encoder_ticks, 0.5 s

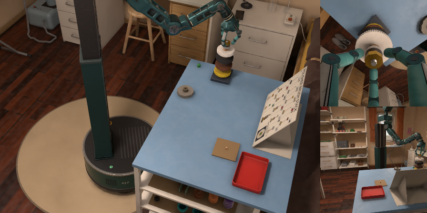R joints -3 39 80 -10 -80 -166, 636 11 256, 0 0 -100, -98 22 0, 46, tips 0 -30 153, 27 16 153, -27 16 153. Torso joints 763. Base. Camera 2 -1736 1545, 10 70 -70, 99 -14 1
2013,2491,2961,1933,1136,160,46,0,-30,153,27,16,153,-27,16,153,763,0,0,2048

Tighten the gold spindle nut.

1990,2509,2923,1812,1102,336,16,0,-10,147,5,3,144,-5,3,144,763,0,0,2048
